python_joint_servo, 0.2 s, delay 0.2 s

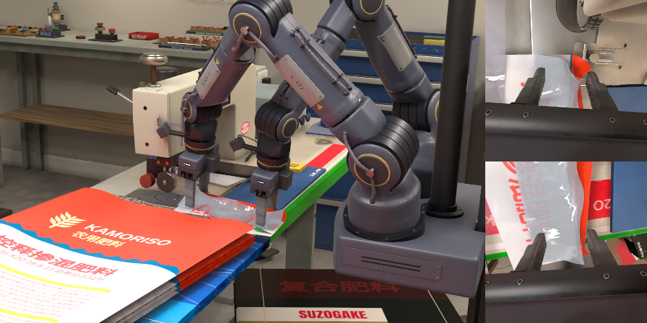R joints -63 56 -13 103 -19 44 69, 331 87 21, 13 -18 -97, -3 -98 18, 54. L joints -6 42 7 100 -28 35 32, 502 87 36, 14 -18 -97, -2 -98 18, 55. Torso joints 429. Base. Camera -225 1556 586, 37 -89 -28, -92 -39 2
right.servo_j([-1.100, 0.979, -0.235, 1.789, -0.332, 0.770, 1.207])
right.gripper.move(0.054)
left.servo_j([-0.104, 0.734, 0.129, 1.746, -0.494, 0.616, 0.558])
left.gripper.move(0.055)
torso.move(0.429)
base.move(0.000, 0.000, 0.000)

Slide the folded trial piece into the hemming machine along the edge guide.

right.servo_j([-1.152, 1.075, -0.246, 1.645, -0.323, 0.972, 1.233])
right.gripper.move(0.042)
left.servo_j([0.109, 0.715, 0.275, 1.768, -0.385, 0.574, 0.360])
left.gripper.move(0.038)
